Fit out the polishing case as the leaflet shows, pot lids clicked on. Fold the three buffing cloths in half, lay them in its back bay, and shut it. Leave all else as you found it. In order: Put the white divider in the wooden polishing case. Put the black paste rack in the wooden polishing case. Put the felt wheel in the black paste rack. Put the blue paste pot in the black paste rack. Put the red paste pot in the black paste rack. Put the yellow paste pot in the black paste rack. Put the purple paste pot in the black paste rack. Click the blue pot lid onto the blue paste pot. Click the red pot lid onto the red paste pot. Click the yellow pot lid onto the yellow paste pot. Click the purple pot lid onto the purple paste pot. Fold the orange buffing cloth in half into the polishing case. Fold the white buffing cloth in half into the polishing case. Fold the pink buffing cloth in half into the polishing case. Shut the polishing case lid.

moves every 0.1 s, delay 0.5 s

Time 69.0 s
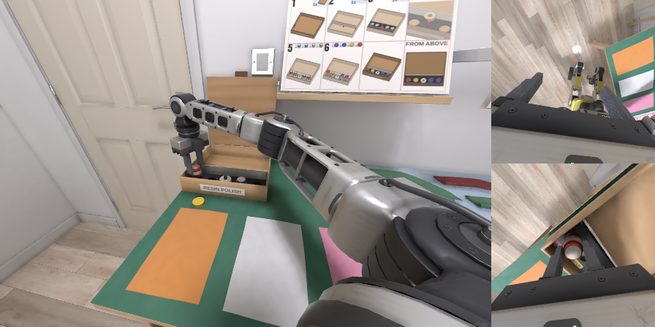C531 R459584370500600500558500581035e521540336 L410506240500600500574500567110e421480174 E458530

R500505500
R500505500
R500506500
R500506500
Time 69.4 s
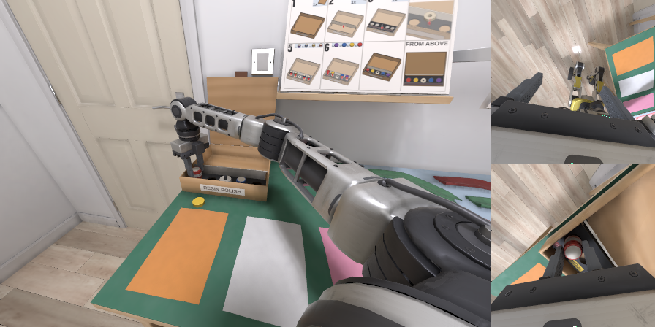C531 R459586370500600500558500581035e522541336 L410507240500600500574500567110e421480174 E458530

R500505500
R500505500
R500506500
R500506500
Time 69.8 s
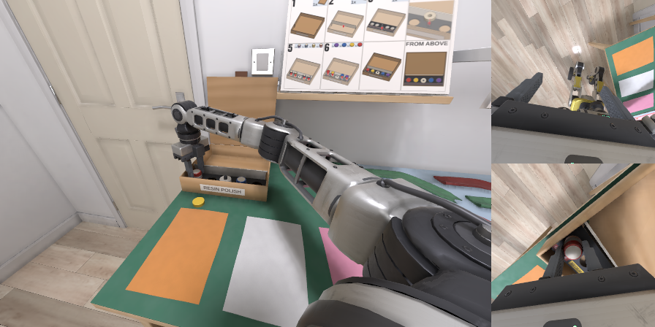C531 R459588370500600500558500581035e522542336 L410507240500600500574500567110e421480174 E458530

hold
R500500500
hold
hold
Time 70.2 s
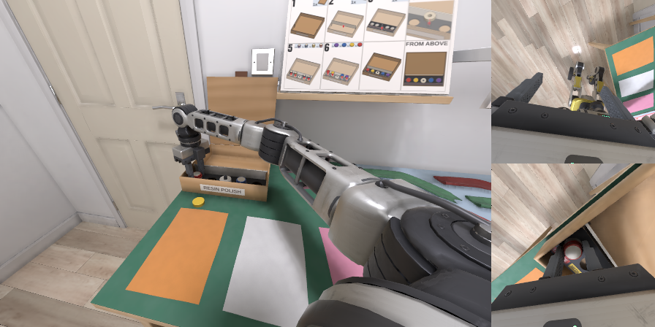C531 R459591370500600500558500581035e522544336 L410507240500600500574500567110e421480174 E458530

hold
hold
hold
R500500500500500500510
R500500500500500500507
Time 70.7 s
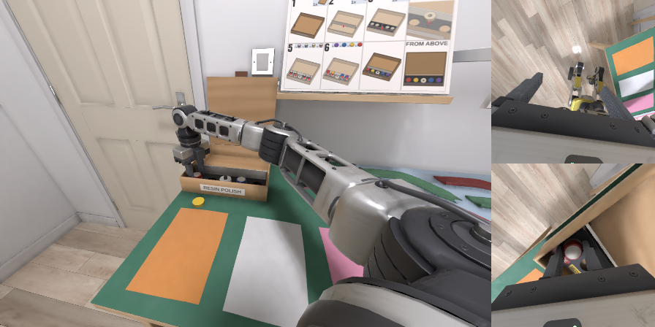C531 R459591370500600500558500581035e522544336 L410507240500600500574500567110e421480174 E458530

hold
hold
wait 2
R500493500
R501484500
